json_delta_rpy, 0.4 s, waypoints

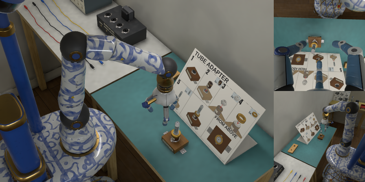R 364 -145 219, 0 0 -100, 43 90 0, 80, tips 0 -48 146, 41 24 146, -41 24 147. Base. Camera -247 -885 1423, 37 55 -75, 84 -55 0

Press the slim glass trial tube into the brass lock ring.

{"arm": {"position": {"x": -4.0, "y": 1.4, "z": -5.2}, "rotation": {"roll": 0.6, "pitch": 0.2, "yaw": -0.1}, "thumb": {"thumb_x": 0.0, "thumb_y": 0.4, "thumb_z": -0.2}, "index": {"index_x": -0.4, "index_y": -0.1, "index_z": -0.1}, "middle": {"middle_x": -0.3, "middle_y": 0.1, "middle_z": 0.0}}, "base": {"forward": 0.6, "left": 0.0, "turn_left": 0.0}}
